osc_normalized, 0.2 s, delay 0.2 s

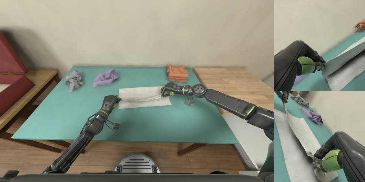R 523 -187 867, 23 35 -91, 53 74 42, 0, tips 14 34 125, 20 48 125, 5 49 127, -12 47 121, -28 49 109. L 468 123 870, 69 -26 -68, -66 17 -73, 0, tips 16 -47 125, 23 -55 127, 4 -46 125, -13 -47 121, -27 -49 109. Base. Head 0 48. Camera 100 -1 1370, 67 0 -74, 0 -100 0

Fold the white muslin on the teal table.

[-0.002, 0.000, -0.007, 0.000, 0.000, 0.000, 1.00, 0.000, 0.000, 0.000, 0.000, 0.000, 0.000, 0.000, 0.000, 0.000, 0.000, 0.000, 0.000, 0.000, 0.000, 0.000, -0.005, 0.001, -0.009, 0.000, 0.000, 0.000, 1.00, 0.000, 0.000, 0.000, 0.000, 0.000, 0.000, 0.000, 0.000, 0.000, 0.000, 0.000, 0.000, 0.000, 0.000, 0.000, 0.000, 0.000, 0.000, 0.000, 0.000]
